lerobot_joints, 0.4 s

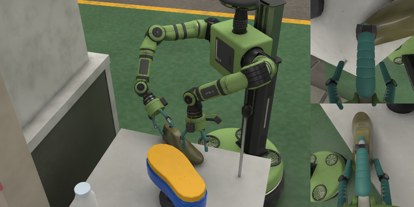R joints 100 10 -137 76 -160 -42 -143, 477 106 721, -21 82 -53, 80 46 40, 64. L joints -51 138 34 118 95 -67 69, 428 285 737, 4 25 -97, 14 -96 -25, 102. Torso joints 523. Camera 1003 1284 1839, -29 -74 -60, -91 41 -6
{"right_j1.pos": 99.7, "right_j2.pos": 9.5, "right_j3.pos": -136.9, "right_j4.pos": 76.0, "right_j5.pos": -160.4, "right_j6.pos": -41.6, "right_j7.pos": -143.5, "right_grip.pos": 63, "left_j1.pos": -50.7, "left_j2.pos": 137.6, "left_j3.pos": 34.2, "left_j4.pos": 117.6, "left_j5.pos": 95.3, "left_j6.pos": -66.6, "left_j7.pos": 69.4, "left_grip.pos": 100, "t1.pos": 523.4}

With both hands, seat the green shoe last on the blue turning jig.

{"right_j1.pos": 99.7, "right_j2.pos": 9.3, "right_j3.pos": -137.0, "right_j4.pos": 75.9, "right_j5.pos": -160.5, "right_j6.pos": -41.8, "right_j7.pos": -143.4, "right_grip.pos": 54, "left_j1.pos": -52.1, "left_j2.pos": 137.5, "left_j3.pos": 33.4, "left_j4.pos": 117.2, "left_j5.pos": 93.7, "left_j6.pos": -65.5, "left_j7.pos": 69.5, "left_grip.pos": 100, "t1.pos": 523.4}
